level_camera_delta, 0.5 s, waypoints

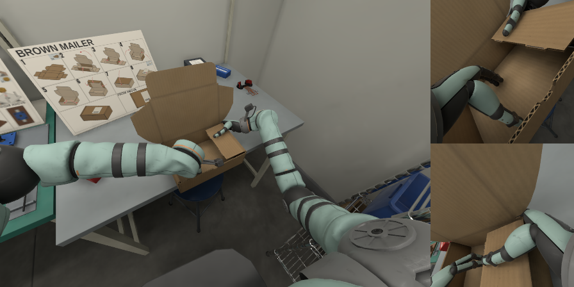R 19 436 408, -82 17 -54, -41 47 78, 67, tips 14 1 105, 17 80 106, 4 82 105. L -26 477 293, 18 98 0, 24 -5 -97, 78, tips 13 6 104, 18 -84 105, 4 -85 105. Base. Head -22 40. Camera 1296, 6 77 63, 100 -7 0

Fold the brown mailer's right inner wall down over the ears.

R499505499508500503491t499506500i500497500m500498500 L502433499497500499498t500499500i500501500m500501501 B500500500 E496500
